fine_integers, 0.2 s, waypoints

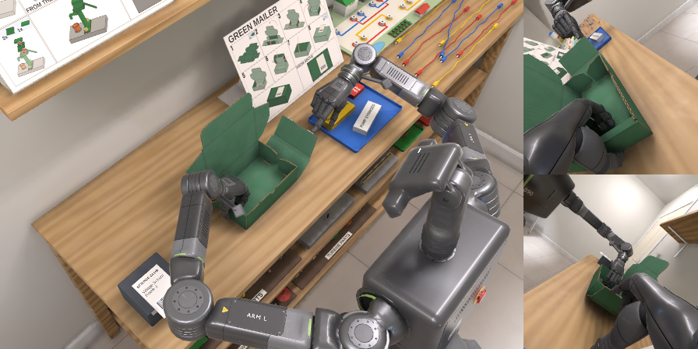R 509 -269 916, -2 51 -86, -3 86 51, 64, tips 15 -8 124, 15 98 126, 6 44 74, -10 40 66, -21 39 60. L 536 73 838, 0 4 -100, -7 100 4, 42, tips 15 -18 124, 21 -75 125, 4 -75 125, -13 -75 122, -28 -78 109. Base. Camera -11 593 2018, 39 -45 -81, -74 -67 2
50942,-26905,91552,491,-30197,-8208,6396,1497,-845,12410,1537,9751,12619,609,4351,7399,-1006,4025,6593,-2135,3930,5965,53569,7322,83832,-1072,31348,611,4190,1475,-1820,12437,2097,-7525,12508,415,-7495,12494,-1250,-7546,12154,-2768,-7757,10875,0,0,0

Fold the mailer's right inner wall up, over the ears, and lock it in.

51032,-26918,91481,481,-30188,-8186,6744,1497,-945,12410,1637,10351,12519,609,4451,8598,-1006,4025,6893,-2135,3830,6065,53433,7464,82517,-1049,31395,1071,4142,1543,-2235,12373,2088,-8228,12641,419,-7494,12493,-1247,-7555,12151,-2761,-7777,10874,1,4,1
